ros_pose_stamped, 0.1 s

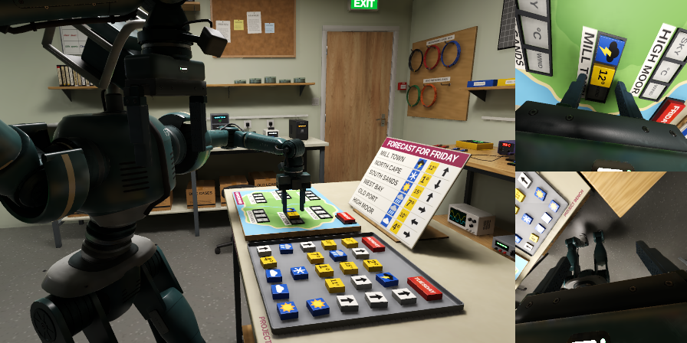R 358 -213 366, 0 0 -100, 0 -100 0, 110. L 318 459 58, 0 0 -100, 84 54 0, 50. Base. Camera 648 -583 433, -40 89 -22, 92 40 -2
right_pose: {position: {x: 0.3578, y: -0.2133, z: 0.3658}, orientation: {x: 1.000, y: 0.000, z: 0.000, w: 0.000}}
right_gripper: {position: 0.1100}
left_pose: {position: {x: 0.3182, y: 0.4589, z: 0.0585}, orientation: {x: 0.478, y: 0.878, z: 0.001, w: 0.002}}
left_gripper: {position: 0.0499}
base: {forward: 0.0000, left: 0.0000, turn_left: 0.000}

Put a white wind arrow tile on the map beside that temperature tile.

right_pose: {position: {x: 0.3580, y: -0.2134, z: 0.3657}, orientation: {x: 1.000, y: 0.000, z: 0.000, w: 0.000}}
left_pose: {position: {x: 0.3345, y: 0.4336, z: 0.0714}, orientation: {x: 0.481, y: 0.877, z: 0.001, w: 0.002}}
